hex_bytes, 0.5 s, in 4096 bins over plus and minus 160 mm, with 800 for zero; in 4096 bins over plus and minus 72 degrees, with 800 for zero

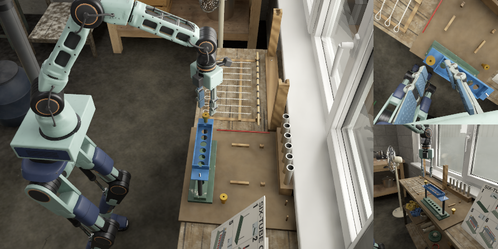R 33 961 953, 1 100 0, 69 0 -73, 44. Base. Camera 2017, -3 74 67, 100 4 0

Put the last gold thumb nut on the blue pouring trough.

5BDBA25907FF80744BAB9800800800
